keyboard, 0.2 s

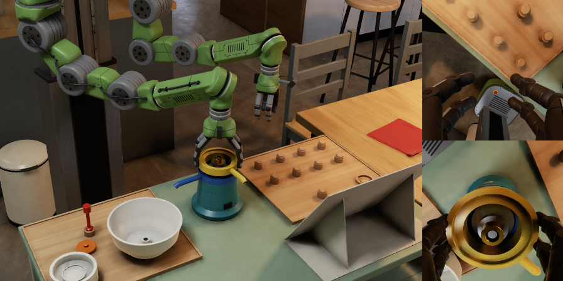R 39 970 1453, 0 100 0, 100 0 -2, 108, tips 19 -62 148, 18 62 148, -18 61 149, -18 -62 148. L 204 962 1733, 0 100 0, -34 0 -94, 46, tips 18 31 147, 18 -31 147, -18 -30 146, -18 30 146. Base. Camera 1144, 1 53 85, 100 -2 0

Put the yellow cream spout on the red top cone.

R> f8 x15 L> x1
